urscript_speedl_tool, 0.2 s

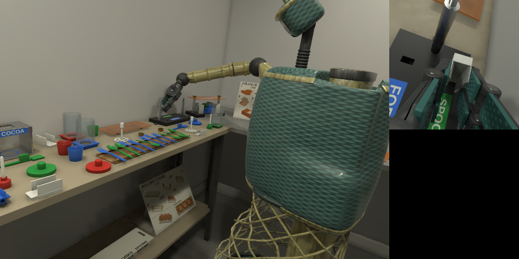R -163 317 1600, -44 76 -49, -83 -13 54, 20. Base. Camera 404, 3 26 96, 99 -10 0

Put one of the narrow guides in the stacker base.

speedl(in_tool([0.003, -0.002, 0.021, 0.00, 0.00, 0.00]), a=5)
rq_move(254)
set_base([0.000, 0.000, 0.00])
